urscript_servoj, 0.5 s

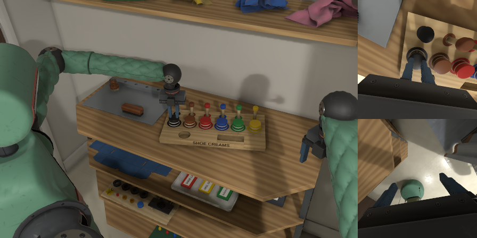R joints 71 48 -52 107 -97 115 -127, 754 -288 1078, 0 0 -100, 0 -100 0, 110. L joints 79 68 -88 111 83 -84 90, 703 415 874, 0 0 -100, 73 -68 0, 20. Torso joints 638. Camera 102 -636 1773, 41 68 -61, 84 -54 -5
servoj([1.2349, 0.8418, -0.9125, 1.8599, -1.6885, 2.0123, -2.2252]) # right
rq_move(0) # right
servoj([1.3858, 1.1788, -1.5352, 1.9319, 1.4504, -1.4639, 1.5787]) # left
rq_move(208) # left
set_torso([0.638])

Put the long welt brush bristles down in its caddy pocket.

servoj([1.2360, 0.8425, -0.9115, 1.8615, -1.6872, 2.0133, -2.2243]) # right
servoj([1.3960, 1.2824, -1.5217, 1.9636, 1.4749, -1.4754, 1.7717]) # left
rq_move(139) # left
